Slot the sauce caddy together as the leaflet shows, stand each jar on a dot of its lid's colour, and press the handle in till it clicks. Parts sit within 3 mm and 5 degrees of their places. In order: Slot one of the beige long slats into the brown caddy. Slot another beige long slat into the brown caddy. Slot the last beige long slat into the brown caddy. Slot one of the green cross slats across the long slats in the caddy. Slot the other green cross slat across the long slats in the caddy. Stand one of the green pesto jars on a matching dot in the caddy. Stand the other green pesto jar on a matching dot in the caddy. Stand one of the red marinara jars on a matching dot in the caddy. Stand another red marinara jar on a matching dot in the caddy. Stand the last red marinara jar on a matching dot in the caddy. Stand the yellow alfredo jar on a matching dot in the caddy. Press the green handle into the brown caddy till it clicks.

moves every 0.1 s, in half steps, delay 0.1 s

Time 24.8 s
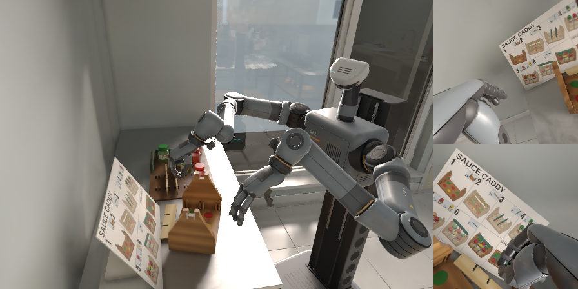C526 R469638471500600500401500486000t517543622i524553624m506550623r486543556e518600563 L526625410500600500590500544096t517513622i529394623m506393625r482393621e618624387

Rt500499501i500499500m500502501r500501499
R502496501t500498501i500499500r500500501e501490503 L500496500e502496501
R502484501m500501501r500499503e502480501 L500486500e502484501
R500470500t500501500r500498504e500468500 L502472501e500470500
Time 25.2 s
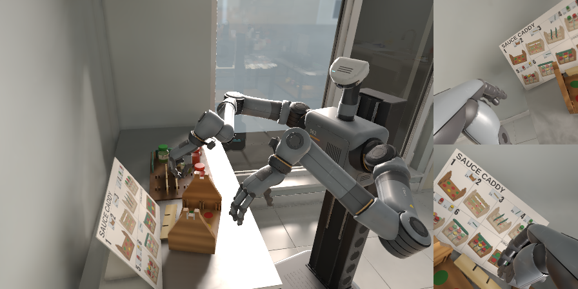C526 R469637471500600500401500486000t517541623i524553624m506551623r486543556e519599563 L526624410500600500590500544096t517513622i529394623m506393625r482393621e618624387

R502506501m500499500r500499503e500502500 L502504501e502502501
R502520501i500498500r500499502e500520500 Le500520500
hold
Rt500502499r500500501
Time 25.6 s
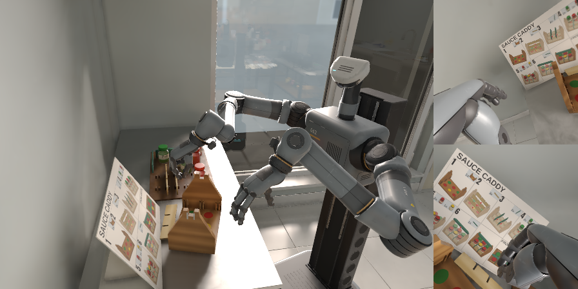C526 R469637471500600500401500486000t517540623i524553625m506551624r487541560e519598563 L526624410500600500590500544096t517513622i529394623m506393625r482393621e618623387

Ri500498499m500499500r500500501
R502498501i500498499
R500490500e500490500 L500490500e500490500
R500476500e500474500 L498476499e500474500
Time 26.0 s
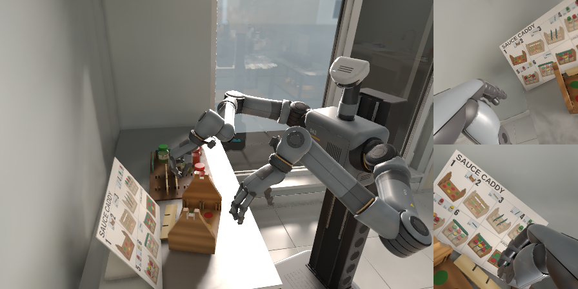C526 R469637471500600500401500486000t517540623i524552624m506551624r487541561e519598563 L526624410500600500590500544096t517513622i529394623m506393625r482393621e618623387

R500460500e500462500 L500460500e497462501
R502448501e500458500 L502448501e496456500
R502452501e500458500 L502452501e497458501
R500458500e500458500 L500458500e500458500
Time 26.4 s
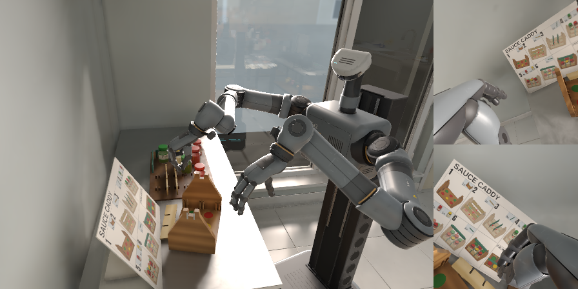C526 R469627471500600500401500486000t517540623i524552624m506550624r487541561e519591563 L526614410500600500590500544096t517513622i529394623m506393625r482393621e617616387

R500460500e500458500 L500458500e500458500
R500460500e500460500 L500458500e500458500
R502460501e500460500 L500460500e500458500
R502460501e500460500 L502460501e500460500
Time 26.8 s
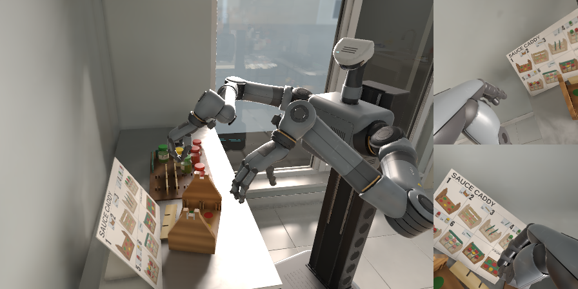C526 R469619471500600500401500486000t517540623i524552624m506550624r487541561e519582563 L526605410500600500590500544096t517513622i529394623m506393625r482393621e617607387

R500460500e500460500 L502460501e500460500
R499466502e500462500 L500466500e502462501
R500478500e499470502 L500478500e504470500
R500492500
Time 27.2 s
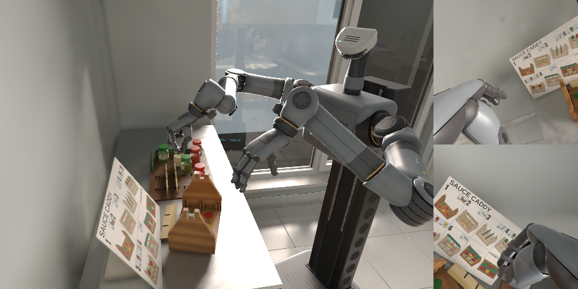C526 R469611471500600500401500486000t517540623i524552624m506550624r487541561e519573563 L526598410500600500590500544096t517513622i529394623m506393625r482393621e617598387

L500500500
hold
hold
hold
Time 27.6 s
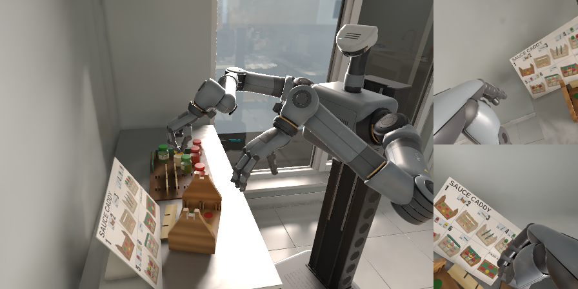C526 R469611471500600500401500486000t517540623i524552624m506550624r487541561e519572563 L526597410500600500590500544096t517513622i529394623m506393625r482393621e618597387

Re502488501
Re506466502
Re511444500
Re514436497
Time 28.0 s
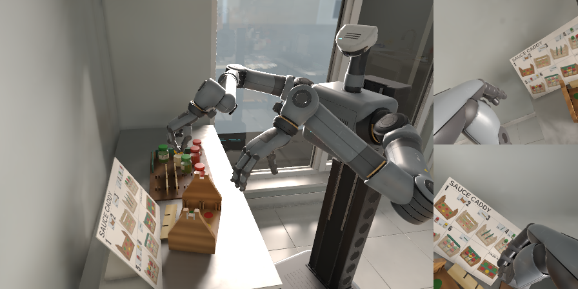C526 R469610471500600500401500486000t517540623i524552624m506550624r487541561e519568563 L526597410500600500590500544096t517513622i529394623m506393625r482393621e618597387

Re517438496
Re518438492
Re522440489
Re523442486
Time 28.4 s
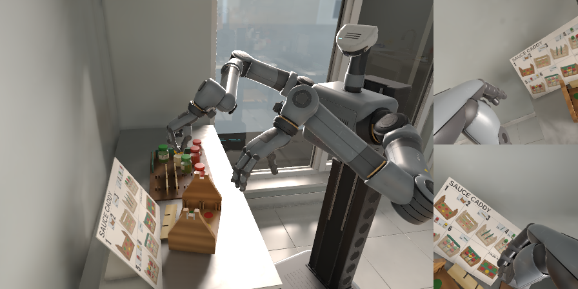C526 R469610471500600500401500486000t517540623i524552624m506550624r487541561e522555562 L526597410500600500590500544096t517513622i529394623m506393625r482393621e618597387

Re525444482
Re528444479
Re530446473
Re527456476
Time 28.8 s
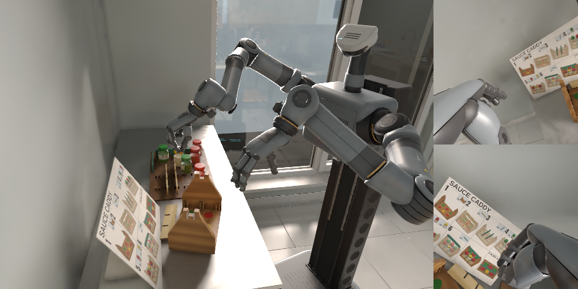C526 R469611471500600500401500486000t517540623i524552624m506550624r487541561e528543558 L526597410500600500590500544096t517513622i529394623m506393625r482393621e618597387

R500496500
hold
hold
R499504502
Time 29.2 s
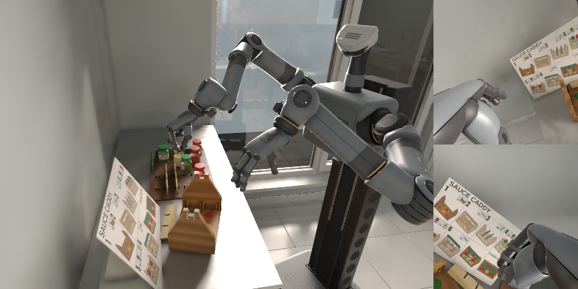C526 R469610471500600500401500486000t517540623i524552624m506550624r487541561e531537555 L526597410500600500590500544096t517513622i529394623m506393625r482393621e618597387

R493518508506502500500t500499500i500502500m500503500r500500501
R484534517515506500500t500487501i501513501m500515501r500499503
R476552527524510499500t500476501i502521501m500521501r500499505
R469568535530512499500t500475500i502521500m500522500r500499505e488524450
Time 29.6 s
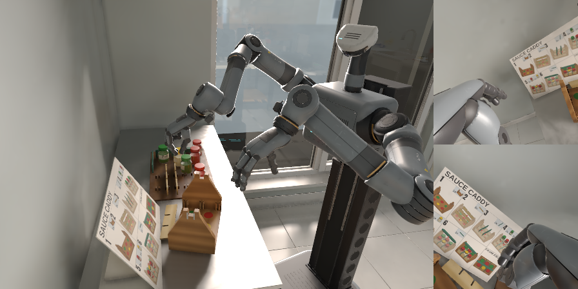C526 R466615474500600508401501489010t517533623i525560625m506560625r487541563e530538553 L526597410500600500590500544096t517513622i529394623m506393625r482393621e618597387

R464576537532514500500t500484500i502517500m500517500r500500503e486532443
R463578539534514501500
R465582538534514501500i500505500m500505500e476566454
R468588537532512502500
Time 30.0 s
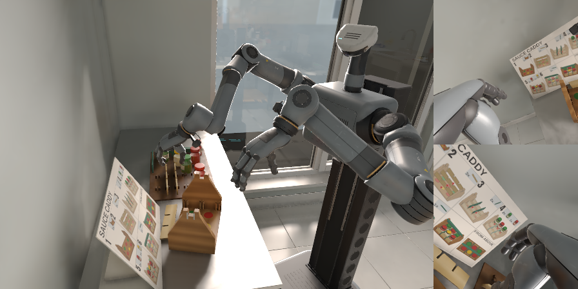C526 R459632483503595532400503500051t517513624i527580625m506580625r487540567e527546542 L526597410500600500590500544096t517513622i529394623m506393625r482393621e618597387

R473592530525510502500
R478592523520508499500e485584468
R485592516513504501500e486584477
R492590510508502501500e493574480
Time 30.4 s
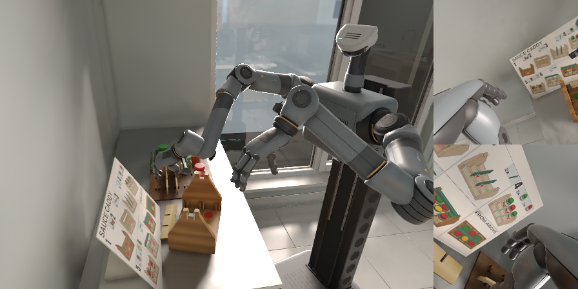C526 R454651489506588548400503508052t516513624i527581625m506581625r487540567e522563533 L526597410500600500590500544096t517513622i529394623m506393625r482393621e618597387

R498588506e499562476
R499586502
R501574498
R501562498e501560498
